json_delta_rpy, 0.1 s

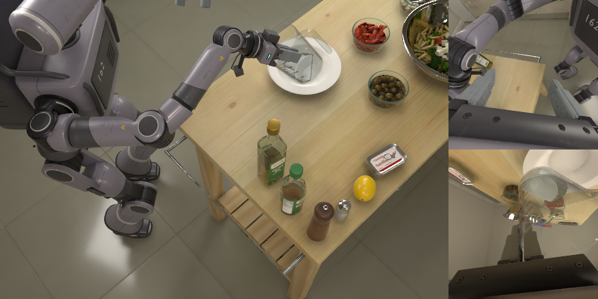R 691 -20 1122, 82 21 -53, -41 87 -28, 10. L 417 74 1222, -11 -73 -67, -75 51 -43, 94. Camera 609 -853 2116, -8 48 -88, 100 6 -6

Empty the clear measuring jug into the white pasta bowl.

{"right": {"position": {"x": 14.9, "y": 4.1, "z": -2.4}, "rotation": {"roll": -0.4, "pitch": -3.6, "yaw": -0.9}, "grip": 0.00}}
